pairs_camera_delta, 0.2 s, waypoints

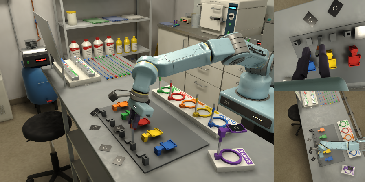R -20 111 870, -27 92 28, -50 -38 78, 20. Base. Camera 612, -1 -90 -44

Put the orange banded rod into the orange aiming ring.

position x=+0 y=+0 z=+0 grip=-19
